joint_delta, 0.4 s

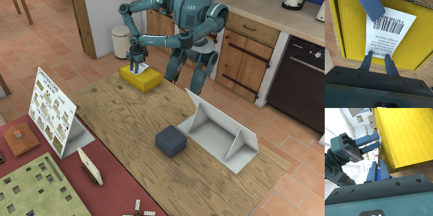R joints 65 54 -113 117 -72 -38 43, 443 -75 897, 69 72 -8, -5 -6 -100, 10. L joints 84 0 -94 64 78 -80 64, 538 -49 889, 16 0 -99, 2 100 0, 35. Torso joints 384. Base. Camera 1379 984 1816, -53 -49 -69, -68 73 0

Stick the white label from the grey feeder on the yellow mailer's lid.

R498541496531476505508502 L495498496493498504497501 B500500500
